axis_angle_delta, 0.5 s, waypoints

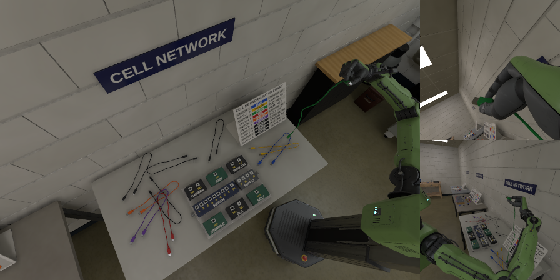R 474 -354 1534, 23 97 -2, 82 -18 54, 3, tips 18 34 125, 16 59 126, 7 45 62, -10 43 55. Base. Camera 743 353 2116, 16 -39 -91, -91 -42 2

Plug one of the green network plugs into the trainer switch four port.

position: 0.0 0.0 0.0; rotation: -0.51 -0.11 0.85 0.2; gripper: 0.0; thumb: 0.1 1.6 -0.5; index: 0.2 -1.6 -0.6; ring: 0.0 0.0 0.0
base: 0.0 0.0 0.0
